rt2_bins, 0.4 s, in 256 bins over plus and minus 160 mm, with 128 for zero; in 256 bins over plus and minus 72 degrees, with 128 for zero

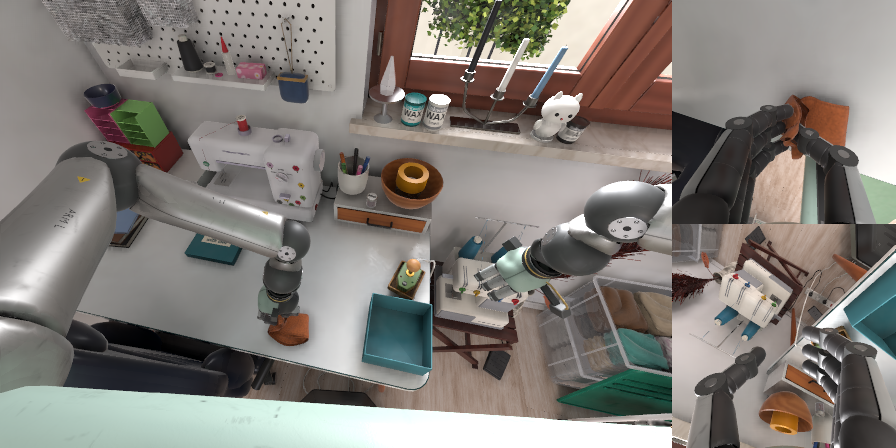R 424 -348 218, 28 -9 -96, -46 86 -21, 42, tips 0 -31 145, 23 29 147, 0 29 146, -23 29 147. L 367 173 71, 0 23 -97, -3 -97 -23, 1, tips 0 14 144, 23 1 145, 0 -5 148, -23 1 145. Base. Head 3 53. Camera 129 3 778, 60 3 -80, 6 -100 0

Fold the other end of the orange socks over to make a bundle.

0 128 127 128 128 128 128 170 128 128 128 128 128 128 128 128 128 128 128 128 124 100 110 146 127 147 255 128 128 128 128 128 128 128 128 128 128 128 128 128 128 128 128 128
